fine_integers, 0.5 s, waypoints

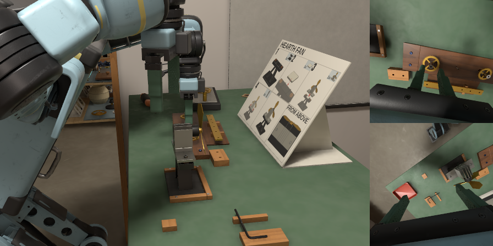R 345 -342 255, 0 0 -100, 34 94 0, 110. L 433 -1 89, -1 0 -100, 11 99 -1, 30. Base. Camera 295 -997 440, 12 93 -34, 99 -13 -2
34465,-34172,25505,-5390,-30896,-51,11000,43254,-63,8933,-1768,-31286,79,2959,0,0,0

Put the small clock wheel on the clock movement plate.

34454,-34190,25495,-5390,-30896,-60,11000,43631,-82,4836,-1782,-31302,113,2959,0,-6,-1
